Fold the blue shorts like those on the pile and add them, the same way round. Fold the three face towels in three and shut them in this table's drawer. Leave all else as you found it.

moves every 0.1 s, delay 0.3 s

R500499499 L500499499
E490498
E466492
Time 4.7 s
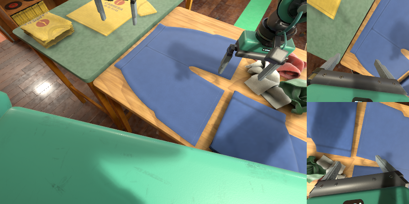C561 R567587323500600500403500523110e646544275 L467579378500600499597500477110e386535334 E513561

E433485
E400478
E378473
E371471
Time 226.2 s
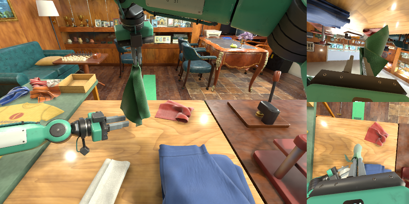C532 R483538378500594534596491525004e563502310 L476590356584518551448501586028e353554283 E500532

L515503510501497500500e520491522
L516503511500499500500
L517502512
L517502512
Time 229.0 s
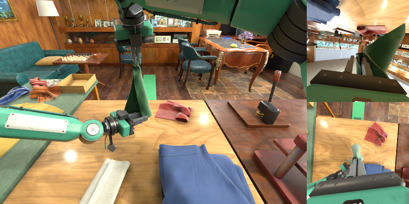C532 R483538378500594534596491525004e562502310 L490593367577517561438500579025e370543302 E500532

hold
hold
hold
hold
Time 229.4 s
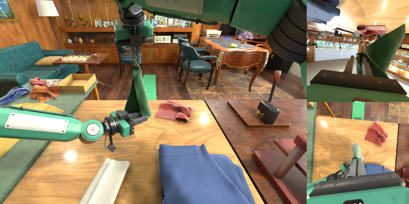C532 R483538378500594534596491525004e562502310 L490593367577517561438500579025e370543302 E500532

L502499500
L504499501
L504500501
L504500501
hold
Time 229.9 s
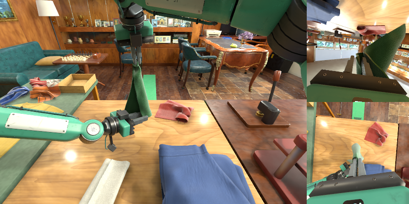C532 R483538378500594534596491525004e562502310 L491593368577517561438501579025e371543303 E500532

hold
L501499499500500500475
hold
hold
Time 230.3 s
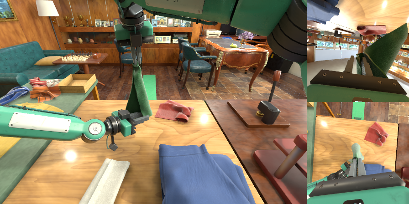C532 R483538378500594534596491525004e562502310 L491593368577517561438501579025e371543303 E500532

hold
hold
hold
hold
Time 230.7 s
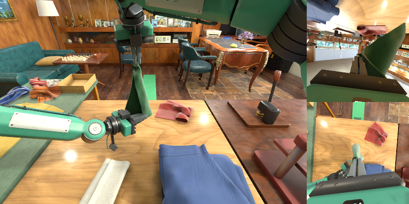C532 R483538378500594534596491525004e562502310 L491593368577517561438501579003e371543303 E500532

hold
hold
L502498498
hold
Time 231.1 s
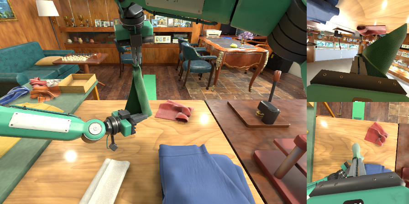C532 R483538378500594534596491525004e562502310 L491593368577517561438501579003e371543303 E500532

L501499499
hold
hold
hold
hold
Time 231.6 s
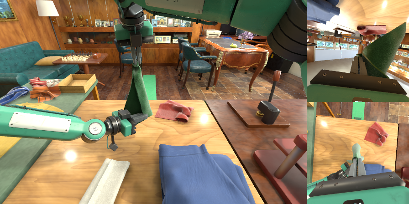C532 R483538378500594534596491525004e562502310 L492593368577517561438501579003e372543303 E500532

hold
hold
hold
hold
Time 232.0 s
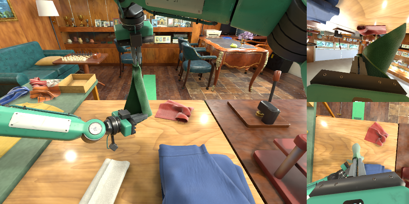C532 R483538378500594534596491525004e562502310 L492593368577517561438501579003e372543303 E500532

hold
hold
hold
hold
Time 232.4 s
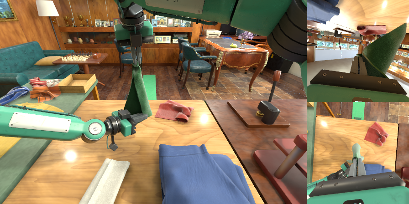C532 R483538378500594534596491525004e562502310 L492593368577517561438501579003e372543303 E500532

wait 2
R505499498500498501500 L497497499500501503500
R510499498500494503500 L493495498499502506500
R516500498500490504500 L489492497497504509500
R519501498499488505500 L486490498496505511500
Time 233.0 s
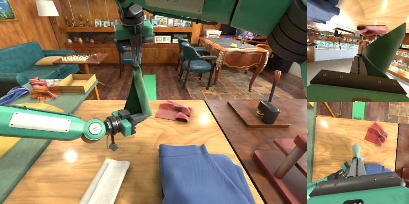C532 R484538377499594534596491526004e563502310 L491593368577518561438500579003e372542303 E500532

R518502498499486505500e530509503 L483488498496505512500
R516503498499485505500 L482487498496505512500
R514504497499485505500 L482486498496505512500
R513505497499485505500 L483486498496505513500
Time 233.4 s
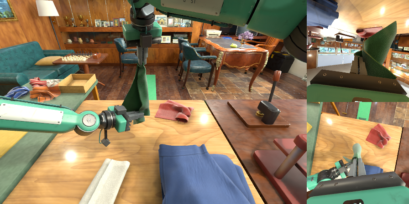C532 R490539377489594533592497539004e576505311 L486590368578530555443496582003e370530297 E500532

R511505497499485506500 L484485497496505513500e502477486
R510505496499486505500 L484484497496506513500e498486487
R508506496499486505500 L483483498496505512500e496493490
R506507496499485505500 L483482498496505512500e495497492
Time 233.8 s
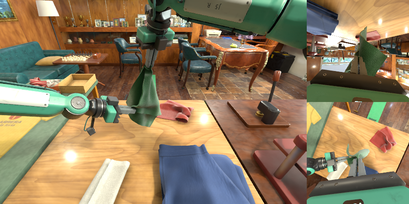C532 R495541377476593528581503559004e587511312 L478585367575547547451491587003e370517289 E500532

R504507496499485505500 L483482498496505512500e496500494
R503508497499486505500 L484481498496506512500e497501497
R501507497501487507500 L485482497497506513500e498502500
R499508497503489509500 L486483497496505513500e500502502
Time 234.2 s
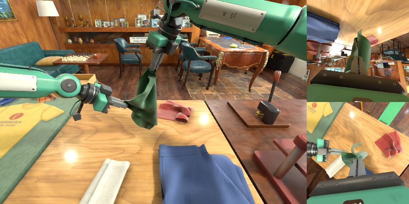C532 R498544376464591520566510575004e594518314 L470578367568563538459488591003e368515284 E500532

R497509497505491511500 L487483498496505512500e503501504
R496510498505492511500 L488481498496506512500e507495504
R496511498506492512500 L487481498496506512500
R495512497506492512500 L487480498496505512500
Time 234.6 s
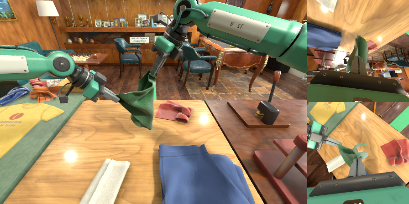C532 R498547375451586515550514585004e601526316 L463571366558576529469487594003e367515284 E500532

R493514497506492512500 L488479499496505512500e512491506
R492515496506491512500 L488477499496505513500e512494509
R491516496506491512500 L486478499496506513500
R490518496505492511500 L486477499496506512500
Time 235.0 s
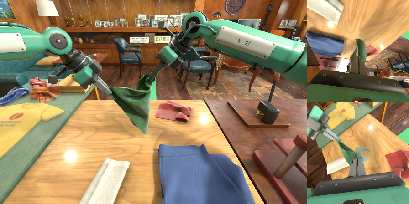C532 R495552374433573515536513592004e607536316 L456561366543588519480488597003e371510284 E500532

R488519495505492511500 L487475499497505512500
R488519495506492512500 L487475499497505512500
R487519495506491512500 L487475499496505513500
R486520494506491512500 L487473499496505513500
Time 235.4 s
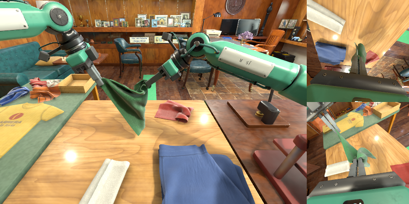C532 R491558373422561512524511596004e611549317 L451553366530595512489491599003e377506286 E500532

R485521494506492512500 L487472499496505512500e524484505
R485522494505492511500 L487472499496505511500e524485505
R487520495504493509500 L489475499497505510500
R505504500498501498500 L507510500501499497500
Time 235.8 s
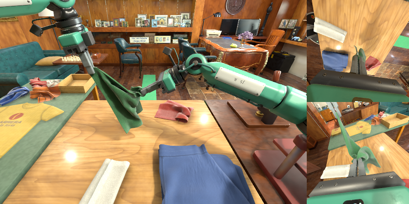C532 R486566371411545507510505599004e611565318 L445542366513599505497495600003e385500288 E500532

L511517501502496493500
L504506501
hold
hold
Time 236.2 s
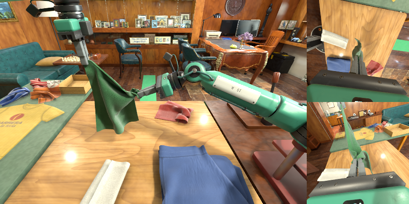C532 R485566371409542506508502600004e612566319 L444542366509600503499497600003e387500289 E500532

R502499499
Re501494500
Re501492500
R502500499500500500500e501492499 Le501499502
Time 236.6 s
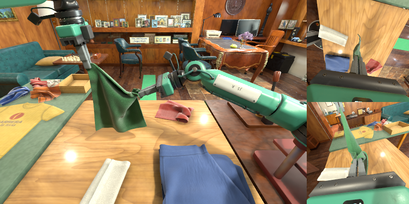C532 R485566371409542507508502600004e612565319 L444541366510599503499497600003e387500289 E500532

R501499498
hold
hold
hold
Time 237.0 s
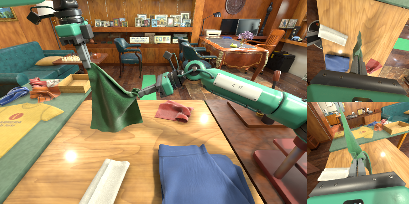C532 R485566371409541507508502600004e612562318 L444540366509600503499497600003e386499288 E500532

R500499499500500500500
hold
hold
hold
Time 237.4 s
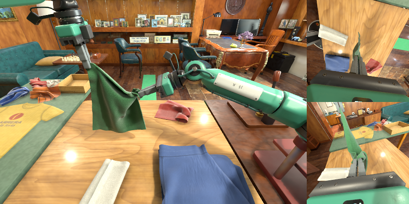C532 R485566371409541507508502600004e612562318 L444541366509599503499497600003e386499288 E500532

hold
hold
hold
hold
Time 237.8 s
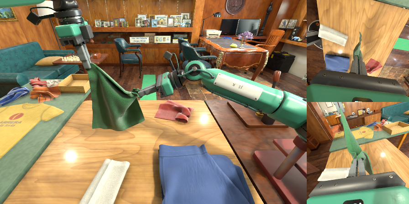C532 R484566371409541507508502600004e612562318 L444541366509599503499497600003e386499288 E500532

hold
hold
hold
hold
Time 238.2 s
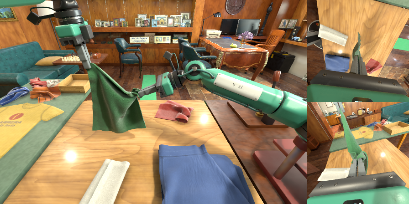C532 R484566371409541507508502600004e612562318 L444541366509599503499497600003e386499288 E500532

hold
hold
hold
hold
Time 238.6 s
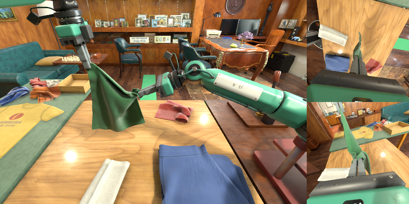C532 R484566371409541507508502600004e612562318 L444541366509599503499497600003e386499288 E500532

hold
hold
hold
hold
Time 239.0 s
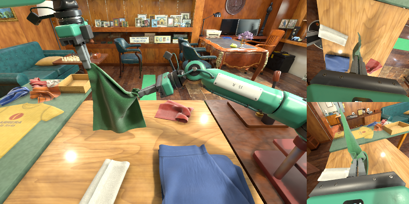C532 R484566371409541507508502600004e612562318 L444541366509599503499497600003e386499288 E500532

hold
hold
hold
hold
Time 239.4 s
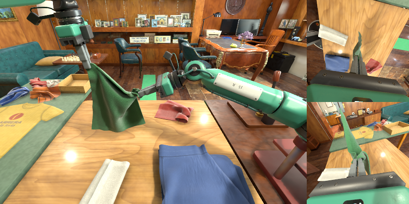C532 R484566371409541507508502600004e612562318 L444541366509599503499497600003e386499288 E500532

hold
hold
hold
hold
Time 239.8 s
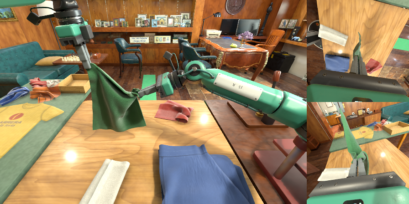C532 R484566371409541507508502600004e612562318 L444541366509599503499497600003e386499288 E500532

Re501487499
Re502470497
Re501464496
R501499498e499467496
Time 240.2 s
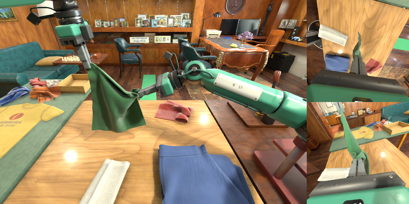C532 R484566370409541506508502600004e612560318 L444541366509599503499497600003e386499288 E500532

Re497468496
Re495469496
Re493470496
Re492472496
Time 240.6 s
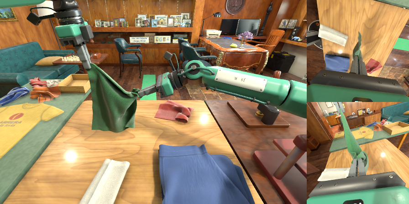C532 R484566370409541507508502600004e613545315 L444541366509599503499497600003e386499288 E500532

R501499499500500500500e491473496
Re493482498
hold
hold
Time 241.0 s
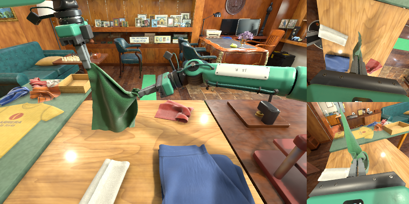C532 R484566370409541507508502600004e610532313 L444540366510599503499497600003e386499288 E500532

hold
hold
hold
hold
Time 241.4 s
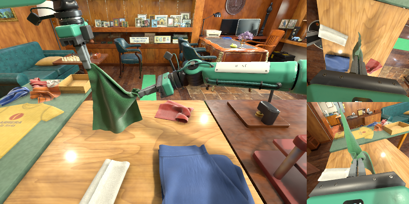C532 R485566370409541507508503600004e610530313 L444541366509599503499497600003e386499288 E500532

hold
hold
hold
hold
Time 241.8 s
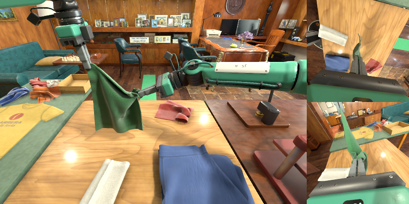C532 R485566370409541507508502600004e610530313 L444541366509599503499497600003e386499288 E500532

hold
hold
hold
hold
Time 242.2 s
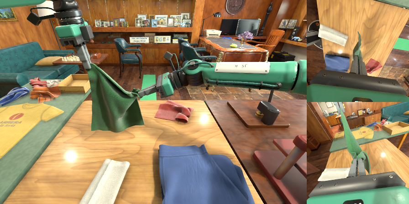C532 R485566370409541507508503600004e610531313 L444541366509599503499497600003e386499288 E500532

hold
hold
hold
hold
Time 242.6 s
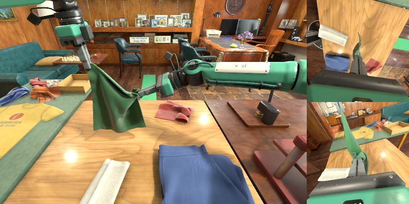C532 R485566370409541507508503600004e610531313 L444541366509599503499497600003e386499288 E500532

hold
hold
R500499499500500500536
hold
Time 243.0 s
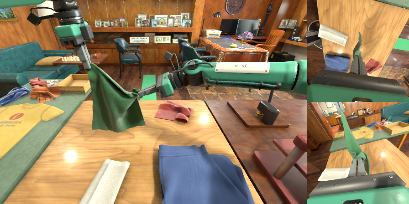C532 R485566370409541507508503600004e610531313 L444541366509599503499497600003e386499288 E500532

hold
hold
L501498499
L501494499
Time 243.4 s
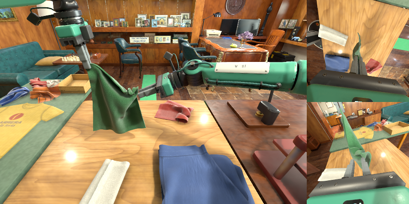C532 R484566371409541506508503600040e610531313 L444541366509599503499497600003e386499288 E500532

L501490498
L500486498
L500484498
L500486499
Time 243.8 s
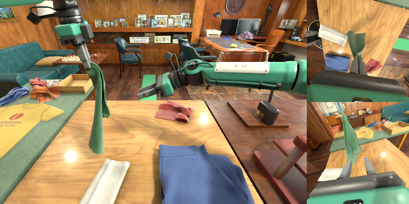C532 R484566371409541506508503600040e610531313 L444539366510599503499497600003e386499288 E500532

L500490499
hold
hold
hold
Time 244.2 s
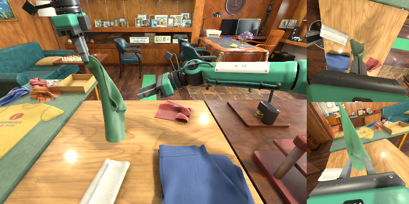C532 R484566371409541507508503600040e610531313 L444534366509599503499497600003e388498288 E500532

hold
hold
hold
hold
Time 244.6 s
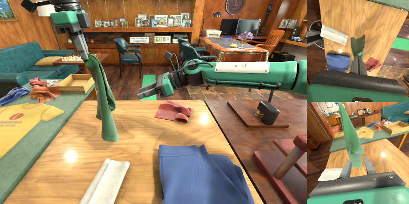C532 R484566371409541506508503600040e610531313 L444533366509599503499497600003e388498288 E500532

hold
L500499498
hold
hold
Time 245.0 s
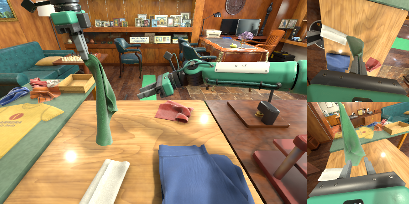C532 R484566371409541506508503600040e610531313 L444533366509599503499497600003e388498288 E500532

L500499499
hold
hold
hold
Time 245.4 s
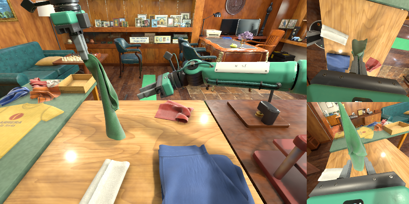C532 R484566371409541506508503600040e610531313 L444533366509599503499497600003e388498288 E500532

hold
hold
hold
hold
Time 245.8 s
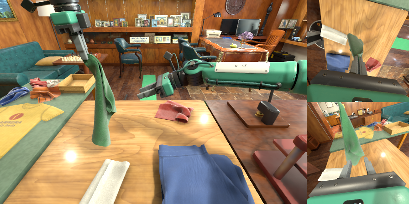C532 R484566371409541506508503600040e610531313 L444533366509599503499497600003e388498288 E500532

hold
hold
hold
hold
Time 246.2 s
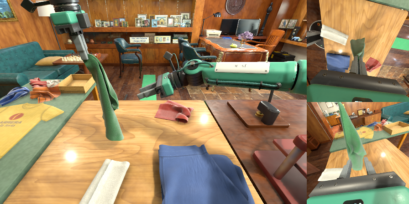C532 R484566371409541506508503600040e610531313 L444533366509599503499497600003e388498288 E500532

B500501500
B500508500
R499499499 B500521499
B500535499
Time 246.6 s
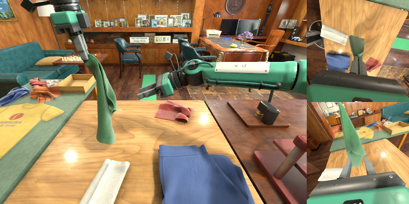C532 R484566371409541506508503600040e610531313 L444533366509600503499497600003e388498288 E500532

B500547499
R495499498 B500555499
B500560499
B499559499
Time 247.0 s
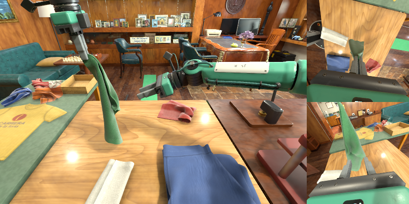C532 R484566371409541506508503600040e608530313 L443533366509600503499497600003e386498288 E500532

B499554499
B500545499
B500534499
B500520500
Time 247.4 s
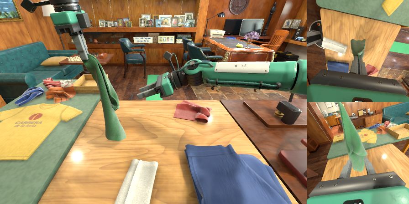C532 R484566370409541506508503600040e608530312 L444533366510599503499497600003e386498288 E500532

hold
hold
hold
hold
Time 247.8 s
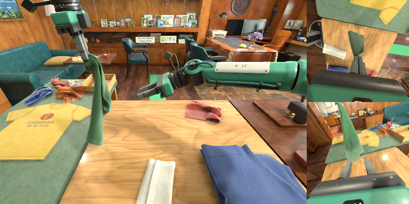C532 R485566370409541507508503600040e612531312 L444534366510599503499497600003e390498288 E500532

hold
hold
hold
hold
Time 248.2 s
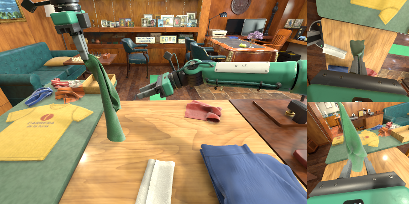C532 R484566370409541506508503600040e609530313 L443533366509600503499497600003e388498288 E500532

hold
hold
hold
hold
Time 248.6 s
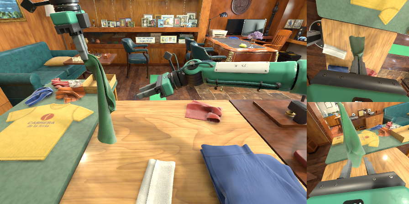C532 R484566370409541506508503600040e610530313 L444533366509600503499497600003e388498288 E500532

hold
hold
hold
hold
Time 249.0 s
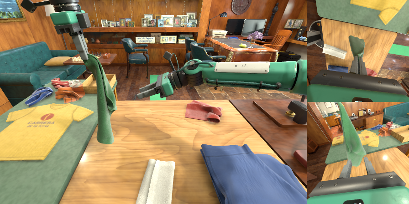C532 R484566370409541506508503600040e610530313 L444533366509599503499497600003e388498288 E500532

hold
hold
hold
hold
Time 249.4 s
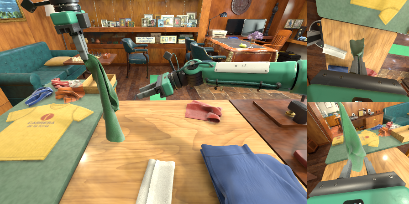C532 R484566370409541506508503600040e610530313 L444533366509599503499497600003e388498288 E500532

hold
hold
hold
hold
